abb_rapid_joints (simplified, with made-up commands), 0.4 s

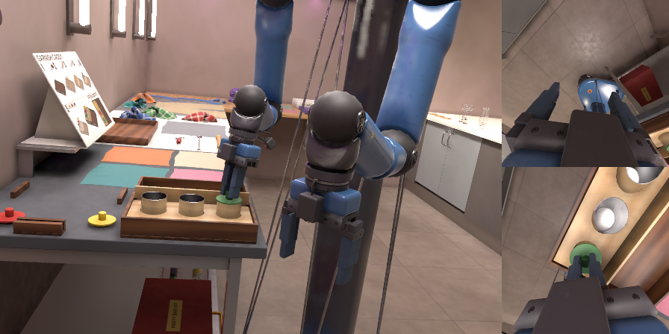R joints -32 -21 129 -6 -100 32, 304 -101 952, 18 -1 -98, -3 -100 0, 17. L joints 7 12 101 0 -114 -7, 496 269 984, 0 0 -100, 0 -100 0, 94. Torso joints 796. Base. Camera 1032 581 1286, -73 -63 -26, -67 74 10
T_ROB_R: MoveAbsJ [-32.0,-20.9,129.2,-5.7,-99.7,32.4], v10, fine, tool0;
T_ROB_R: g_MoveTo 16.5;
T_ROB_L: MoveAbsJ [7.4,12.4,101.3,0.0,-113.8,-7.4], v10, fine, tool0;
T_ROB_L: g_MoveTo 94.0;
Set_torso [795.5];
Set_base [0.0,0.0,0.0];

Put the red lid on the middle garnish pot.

T_ROB_R: g_MoveTo 37.5;
Set_base [0.1,0.0,0.0];
